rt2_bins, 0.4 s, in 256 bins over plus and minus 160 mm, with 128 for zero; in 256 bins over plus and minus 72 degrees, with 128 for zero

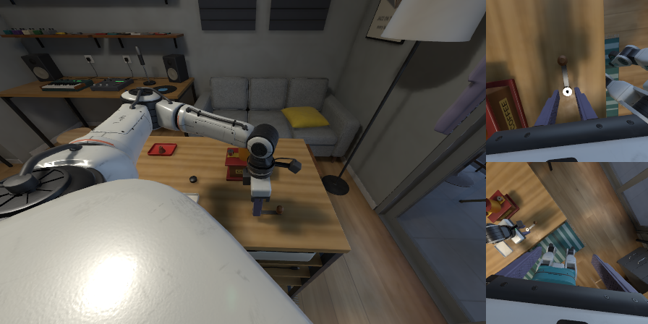R 370 -40 435, 0 0 -100, 0 -100 0, 128. L 364 251 41, 0 0 -100, -70 -72 0, 39. Base. Head 47 42. Camera 127 61 507, 51 54 -67, 73 -68 0

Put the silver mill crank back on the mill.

0 128 128 128 128 128 128 0 128 128 122 129 129 128 178 128 128 128 128 128
